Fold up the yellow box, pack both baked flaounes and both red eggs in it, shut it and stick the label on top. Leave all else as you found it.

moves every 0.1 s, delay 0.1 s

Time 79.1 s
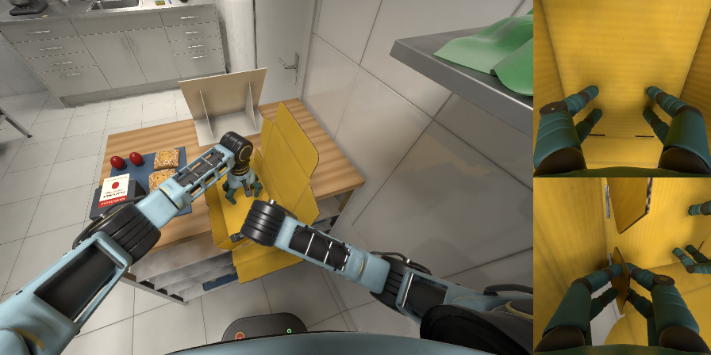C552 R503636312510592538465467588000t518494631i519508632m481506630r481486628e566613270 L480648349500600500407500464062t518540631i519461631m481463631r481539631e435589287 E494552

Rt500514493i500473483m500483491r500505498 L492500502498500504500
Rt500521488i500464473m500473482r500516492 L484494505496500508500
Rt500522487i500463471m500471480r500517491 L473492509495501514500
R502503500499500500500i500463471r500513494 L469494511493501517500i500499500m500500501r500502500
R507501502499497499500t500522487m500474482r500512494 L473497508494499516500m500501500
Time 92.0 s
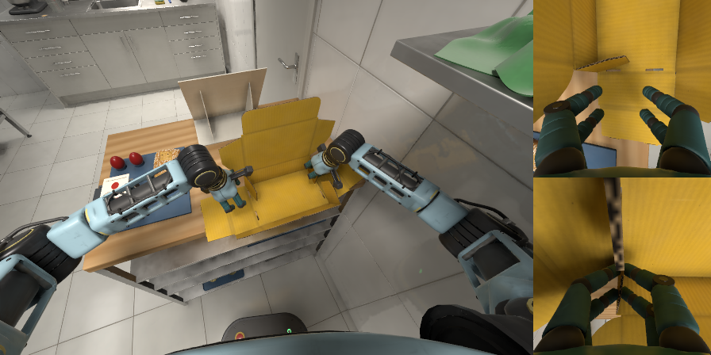C552 R542639366486591540406501465000t518493631i519506631m481502629r481489625e596589283 L475629333515593533532527409053t518535631i519466631m481466631r481534631e401587274 E494552

L494515440514495518500
L494517439514495518500
L494516439515494518500
L495518440514494517500e514521490
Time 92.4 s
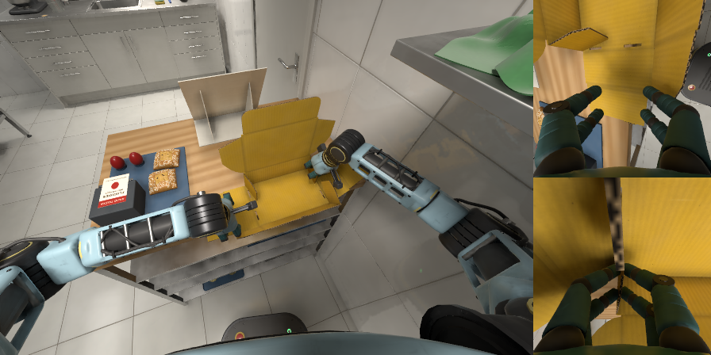C552 R542639366486591540406501465000t518493631i519506631m481502629r481489625e596589283 L472634314495587548529548417053t518535631i519465631m481465631r481535631e401592268 E494552

L500525446513496513500e517522491
L507531455510498509500e519522491
L518531471506499505500e526522495
L528523488504499502500
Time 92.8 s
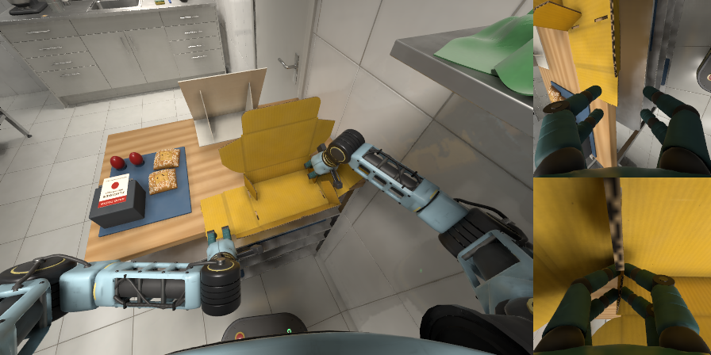C552 R542639367486591540406501465000t518493631i519506631m481502629r481489625e596589284 L471642297481577560525563427053t518535631i519465631m481465631r481535631e407600265 E494552

L531511504
L529500515499500500500
L517489523496500499500
L506483527494501498500
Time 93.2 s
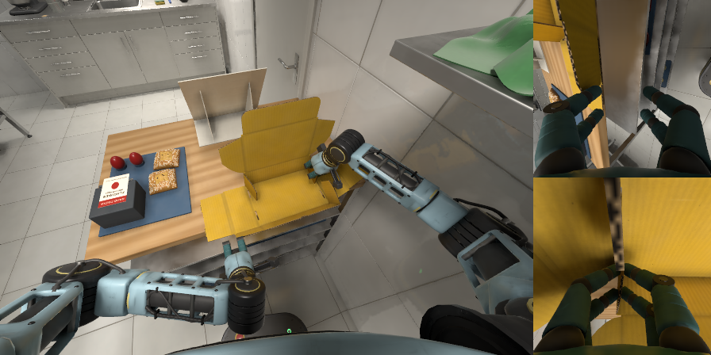C552 R542639367486591540406501465000t518494631i519506631m481502629r481489625e596589284 L481646298479576561524565428053t518535631i519465631m481465631r481535631e417603268 E494552

L502480529494501497500e498488514
L505480530494500497500i500499500
L513481529493500497500
L520484526493500497500i500497500
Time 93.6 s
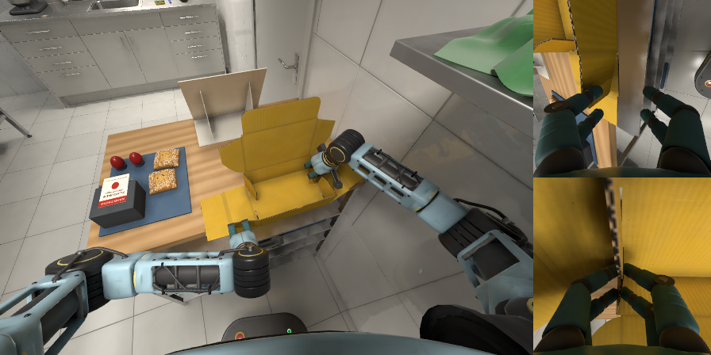C552 R543639367486591540406501465000t518494631i519506631m481502629r481489625e596589284 L483640308481581555526558423051t518535631i519467631m481465631r481535631e418600273 E494552

L526489521492500497500i500496500
Rm500484490r500522484 L529493517493500497500
L522496511i500493501
L512498505i500492501
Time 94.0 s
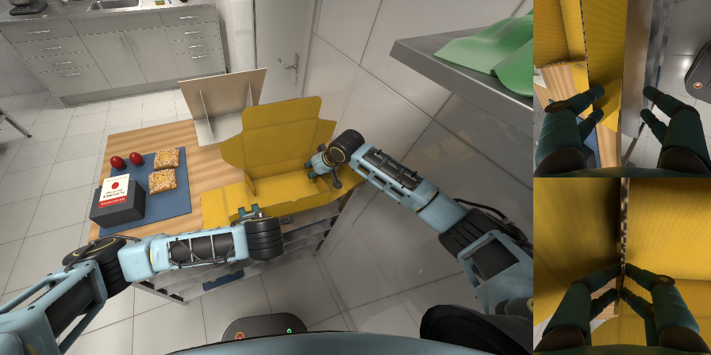C552 R542639367486591540406501465000t518494630i519506631m481501629r481487625e596590284 L492636315484586547528550418050t518535631i519469630m481465631r481535631e427599277 E494552

Rt500522488m500485492
Li500492501
Li500492500
hold
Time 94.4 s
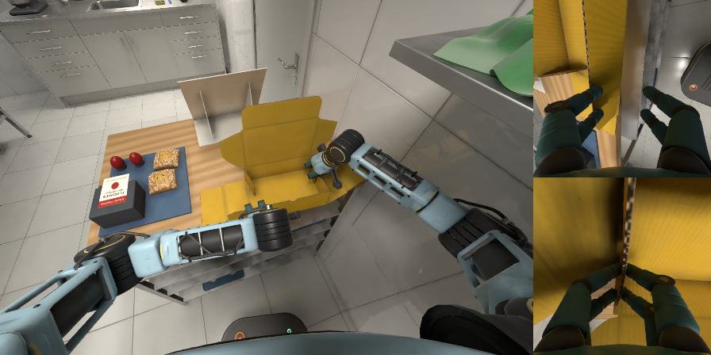C552 R542639367486591540406501465000t518494630i519507631m481501629r481487625e596590283 L494636315484587547528549418052t518535631i519467631m481465631r481535631e428599277 E494552

L501501501499500500500t500495500i500503500m500505500r500495500
L505501501i500505500
L510501502t500495500m500505500r500495500
L512501502t500495500i500505500m500505500r500495500
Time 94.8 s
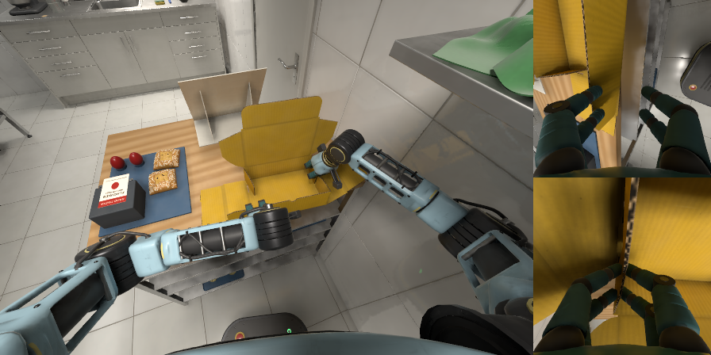C552 R542639366486591540406501465000t518494630i519507631m481501629r481487625e596590283 L495636316484587546528549417046t518531631i519469631m481469631r481531631e430599277 E494552

L512501502499500500500t500495500i500505500m500505500r500495500
L510502501t500495500i500505500m500505500r500495500e509498504
L509502500t500495500i500505500m500505500r500495500
L508502499t500495500i500505500m500505500r500495500
